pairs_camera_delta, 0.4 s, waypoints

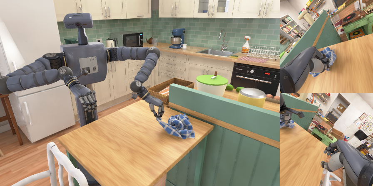R -250 75 951, 25 93 26, 74 -1 -67, 30, tips 15 24 124, 21 69 126, 4 69 125, -12 70 122, -28 71 109. L 107 142 1103, 18 94 30, -94 7 34, 0, tips 13 -42 125, 23 -50 125, 4 -49 125, -13 -47 121, -28 -49 109. Base. Camera 679, -2 -92 -40

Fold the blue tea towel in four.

R: position x=+0 y=+0 z=+0 grip=+1 thumb thumb_x=+0 thumb_y=+0 thumb_z=+0 index index_x=+0 index_y=+0 index_z=+0 middle middle_x=+0 middle_y=+0 middle_z=+0 ring ring_x=+0 ring_y=+0 ring_z=+0 little little_x=+0 little_y=+0 little_z=+0 | L: position x=-8 y=-6 z=-6 rotation rx=-0.3 ry=+2.7 rz=+0.0 thumb thumb_x=+6 thumb_y=-30 thumb_z=-15 index index_x=-4 index_y=+17 index_z=-8 middle middle_x=+1 middle_y=+7 middle_z=-4 ring ring_x=+0 ring_y=+0 ring_z=+0 little little_x=+0 little_y=-1 little_z=+0 | base forward=+0 left=+0 turn_left=+0.0
